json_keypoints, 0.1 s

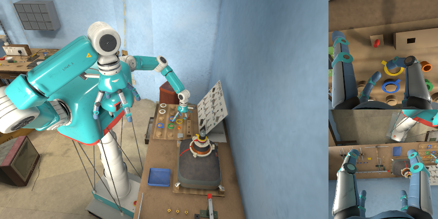R 365 -245 1418, 0 0 -100, 48 88 1, 126, tips 0 -73 123, 72 0 123, 0 72 123, -72 0 123. L 330 505 754, -2 0 -100, 84 -54 -2, 21, tips 0 18 111, 94 0 111, 0 -16 111, -92 0 112. Base. Camera 706 -630 1806, -33 70 -63, 91 42 -1
{"right": {"points": [364.6, -245.6, 1538.0, 330.0, -309.2, 1417.6, 399.8, -180.9, 1418.4], "thumb": [0.0, -72.6, 123.2], "index": [72.4, 0.0, 123.3], "middle": [0.0, 72.4, 123.3], "ring": [-72.4, 0.0, 123.3]}, "left": {"points": [332.3, 505.1, 873.5, 347.3, 494.2, 753.2, 313.0, 515.9, 753.8], "thumb": [0.0, 17.8, 111.1], "index": [93.7, 0.0, 110.9], "middle": [0.0, -16.2, 111.1], "ring": [-92.1, 0.0, 112.1]}, "base": [0.0, 0.0, 0.000]}

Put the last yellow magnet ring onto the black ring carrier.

{"right": {"points": [364.5, -245.8, 1538.0, 330.0, -309.4, 1417.6, 399.8, -181.1, 1418.4]}, "left": {"points": [331.6, 504.8, 861.3, 346.7, 494.1, 741.0, 312.6, 515.7, 741.6], "thumb": [0.0, 17.1, 111.4], "index": [96.8, 0.0, 107.7], "middle": [0.0, -16.6, 111.5], "ring": [-94.1, 0.0, 110.1]}}
